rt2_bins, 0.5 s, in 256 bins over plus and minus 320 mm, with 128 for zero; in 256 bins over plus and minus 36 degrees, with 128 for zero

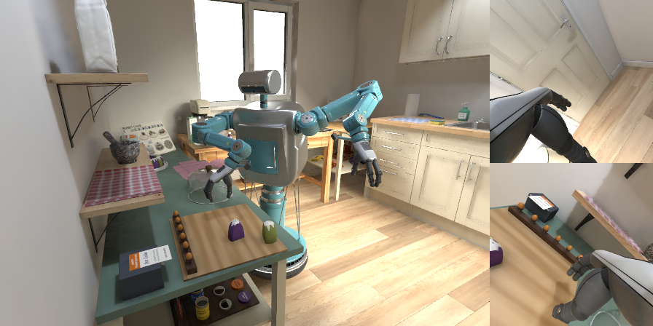R 563 11 108, 0 0 -100, 75 -67 0, 60, tips 15 9 125, 24 84 126, 6 84 125. L 349 530 210, 0 0 -100, -73 -68 0, 96, tips 15 12 123, 21 -106 124, 4 -106 125. Base. Camera 1334 604 556, -82 -49 -30, -51 86 -2

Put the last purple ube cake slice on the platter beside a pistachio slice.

0 128 128 128 128 128 128 96 128 128 128 128 128 128 128 128 128 128 128 128 128 128 128 0 128 128 128 128 128 128 128 128 128 157 171 128
